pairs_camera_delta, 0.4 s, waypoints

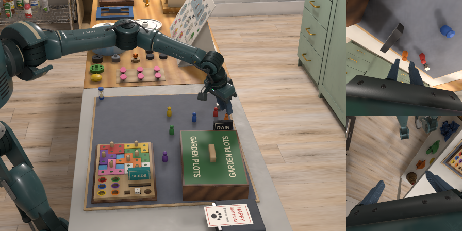R -466 99 1189, 0 85 53, 64 -40 66, 110. L 183 -24 1808, 28 70 66, -57 -44 70, 26. Base. Camera 993, 0 -85 -53

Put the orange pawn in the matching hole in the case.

R: position x=+0 y=+0 z=+0 | L: position x=+0 y=+28 z=+16 rotation rx=-0.5 ry=+0.1 rz=-0.1 | base forward=+0 left=+0 turn_left=+0.0
